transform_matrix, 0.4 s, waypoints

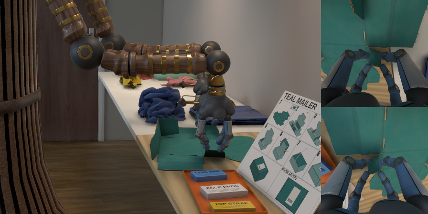R 713 -177 866, -1 18 -98, 66 74 14, 39, tips 0 -30 179, 30 0 179, 0 29 178, -34 -3 180. L 684 146 865, 2 -18 -98, -77 63 -13, 40, tips 0 30 179, 30 0 179, 0 -30 179, -34 3 181. Base. Camera 738 -1822 1323, -12 97 -20, 99 13 3
right matrix: -0.756 0.655 -0.005 0.713 0.643 0.743 0.183 -0.177 0.124 0.135 -0.983 0.866; gripper: 0.039; thumb: 0.000 -0.030 0.179; index: 0.030 0.000 0.179; middle: 0.000 0.029 0.178; ring: -0.034 -0.003 0.180
left matrix: -0.641 -0.768 0.021 0.684 -0.758 0.627 -0.178 0.146 0.123 -0.130 -0.984 0.865; gripper: 0.040; thumb: 0.000 0.030 0.179; index: 0.030 0.000 0.179; middle: 0.000 -0.030 0.179; ring: -0.034 0.003 0.181
base: 0.000 0.000 0.000

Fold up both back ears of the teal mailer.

right matrix: -0.764 0.645 -0.018 0.707 0.631 0.753 0.187 -0.134 0.134 0.131 -0.982 0.889; gripper: 0.040; thumb: 0.000 -0.031 0.179; index: 0.029 0.000 0.178; middle: -0.001 0.029 0.178; ring: -0.021 0.007 0.175
left matrix: -0.647 -0.762 0.016 0.687 -0.750 0.634 -0.188 0.103 0.133 -0.133 -0.982 0.889; index: 0.031 0.000 0.179; ring: -0.022 -0.007 0.175
